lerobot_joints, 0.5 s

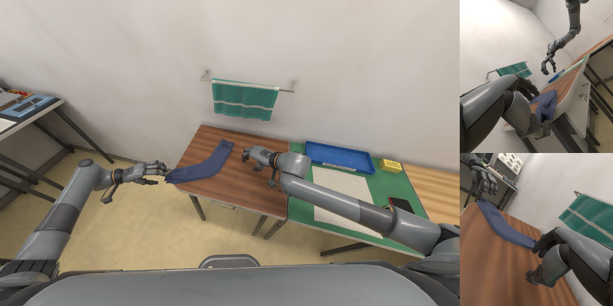R joints 13 61 -49 125 18 -31 34, 500 -101 893, 24 19 -95, 72 62 31, 39, tips 17 19 124, 26 75 125, 6 75 125, -15 75 121. L joints 4 44 1 74 126 -83 -96, 475 303 836, 19 -67 -72, -21 69 -69, 66, tips 17 -5 124, 27 -88 125, 6 -88 124, -16 -88 121. Torso joints 694. Base. Head -2 52. Camera 126 -2 1442, 62 -2 -78, -3 -100 0
{"right_j1.pos": 12.9, "right_j2.pos": 60.8, "right_j3.pos": -48.9, "right_j4.pos": 124.8, "right_j5.pos": 18.5, "right_j6.pos": -30.9, "right_j7.pos": 34.3, "right_grip.pos": 41, "right_thumb_x.pos": 16.7, "right_thumb_y.pos": 19.1, "right_thumb_z.pos": 123.9, "right_index_x.pos": 26.1, "right_index_y.pos": 74.7, "right_index_z.pos": 124.8, "right_middle_x.pos": 5.6, "right_middle_y.pos": 74.7, "right_middle_z.pos": 124.5, "right_ring_x.pos": -15.1, "right_ring_y.pos": 75.2, "right_ring_z.pos": 121.2, "left_j1.pos": 3.6, "left_j2.pos": 43.7, "left_j3.pos": 0.5, "left_j4.pos": 74.4, "left_j5.pos": 125.7, "left_j6.pos": -83.0, "left_j7.pos": -96.1, "left_grip.pos": 69, "left_thumb_x.pos": 16.8, "left_thumb_y.pos": -5.3, "left_thumb_z.pos": 123.7, "left_index_x.pos": 27.3, "left_index_y.pos": -87.6, "left_index_z.pos": 125.1, "left_middle_x.pos": 5.6, "left_middle_y.pos": -87.8, "left_middle_z.pos": 124.3, "left_ring_x.pos": -16.3, "left_ring_y.pos": -87.9, "left_ring_z.pos": 120.7, "t1.pos": 693.8, "forward.pos": 0.0, "left.pos": 0.0, "turn_left.pos": 0.0, "pan.pos": -1.6, "tilt.pos": 51.5}

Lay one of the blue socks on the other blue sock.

{"right_j1.pos": 12.7, "right_j2.pos": 60.9, "right_j3.pos": -48.8, "right_j4.pos": 124.9, "right_j5.pos": 18.4, "right_j6.pos": -30.9, "right_j7.pos": 34.3, "right_grip.pos": 41, "right_thumb_x.pos": 16.8, "right_thumb_y.pos": 18.8, "right_thumb_z.pos": 123.9, "right_index_x.pos": 25.8, "right_index_y.pos": 74.3, "right_index_z.pos": 124.7, "right_middle_x.pos": 5.6, "right_middle_y.pos": 74.8, "right_middle_z.pos": 124.5, "right_ring_x.pos": -14.9, "right_ring_y.pos": 74.9, "right_ring_z.pos": 121.2, "left_j1.pos": 16.1, "left_j2.pos": 34.6, "left_j3.pos": 1.9, "left_j4.pos": 45.1, "left_j5.pos": 127.7, "left_j6.pos": -99.2, "left_j7.pos": -110.1, "left_grip.pos": 69, "left_thumb_x.pos": 17.0, "left_thumb_y.pos": -5.1, "left_thumb_z.pos": 123.6, "left_index_x.pos": 27.1, "left_index_y.pos": -87.8, "left_index_z.pos": 125.1, "left_middle_x.pos": 5.6, "left_middle_y.pos": -88.0, "left_middle_z.pos": 124.3, "left_ring_x.pos": -16.0, "left_ring_y.pos": -87.7, "left_ring_z.pos": 120.7, "t1.pos": 693.8, "forward.pos": 0.0, "left.pos": 0.0, "turn_left.pos": 0.0, "pan.pos": -1.6, "tilt.pos": 51.5}
